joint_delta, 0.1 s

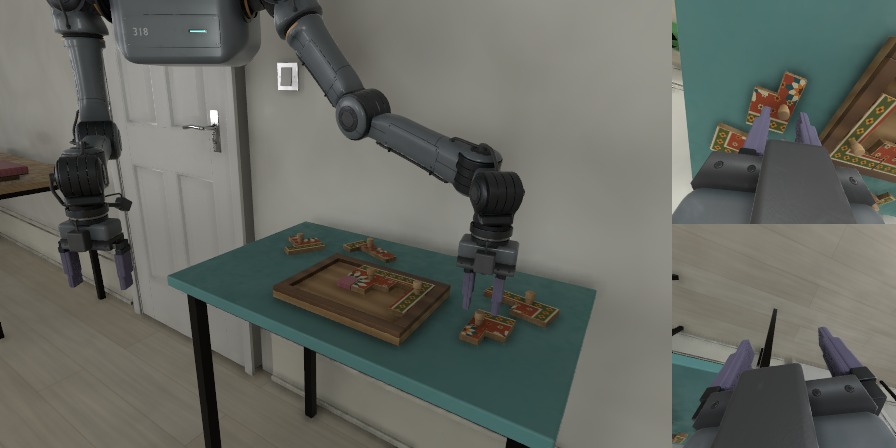R joints 0 0 -28 92 -1 -92 29, 387 -60 66, 0 0 -100, 0 -100 0, 94. L joints 17 31 42 44 -38 -75 -33, 382 668 54, -1 0 -100, -36 -93 0, 38. Torso joints 530. Base. Camera 1090 467 434, -94 -9 -32, -9 100 0

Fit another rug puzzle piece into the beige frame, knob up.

L503508472464528538487500 B500500500
